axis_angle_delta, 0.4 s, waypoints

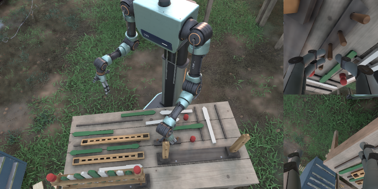R 427 -309 179, 20 -14 -97, -2 99 -14, 126, tips 0 -75 146, 12 74 147, -12 74 147. L 394 329 79, -27 7 -96, -26 -97 0, 21, tips 0 19 145, 12 -20 146, -12 -20 146. Base. Camera 825 564 1323, -38 -41 -82, -65 76 -8

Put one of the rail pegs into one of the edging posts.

left position: 0.1 0.0 0.0; rotation: 0.36 -0.93 0.05 0.1; gripper: 2.0; thumb: 0.0 -0.3 0.1; index: 0.0 0.3 0.0; middle: 0.0 0.3 0.1
base: 0.0 0.0 0.0
